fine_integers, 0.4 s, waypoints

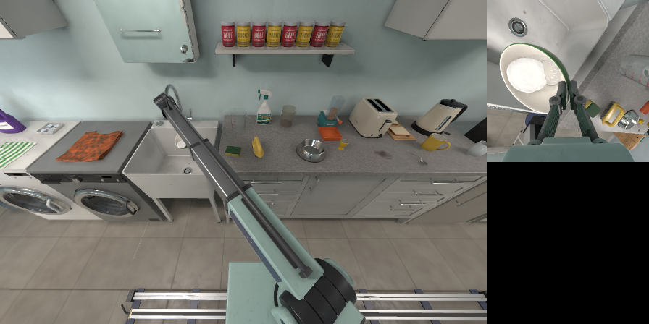R 879 524 137, 25 -29 -92, 58 -72 39, 5. Base. Head 0 48. Camera 34 171 761, 67 1 -74, 1 -100 0
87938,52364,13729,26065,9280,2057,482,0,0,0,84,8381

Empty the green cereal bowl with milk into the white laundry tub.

85346,55459,14345,22862,8176,3303,11,1,-4,0,85,8381
